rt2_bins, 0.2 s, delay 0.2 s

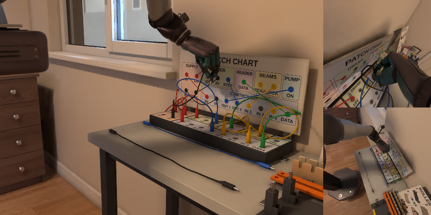R 657 -83 198, 35 -4 -94, 32 -94 16, 0, tips 16 36 124, 16 58 126, 7 44 67, -10 42 59, -22 41 53. Base. Camera -98 -701 332, 64 73 -25, 75 -66 1

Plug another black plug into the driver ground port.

0 131 133 115 139 108 110 255 128 128 128 128 128 128 128 128 128 128 128 128 128 128 128 128 128 128
